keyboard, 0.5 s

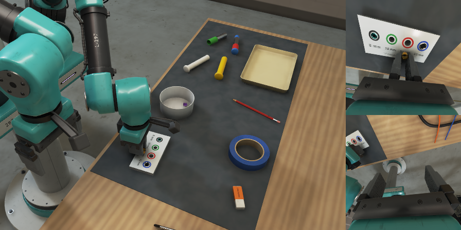R -214 490 404, 0 100 0, -49 0 -87, 94. L -77 691 579, 1 100 0, -29 0 -96, 14. Camera 723, 2 70 72, 100 -3 0

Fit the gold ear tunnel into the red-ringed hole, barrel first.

L> d20 r1 s8 x5
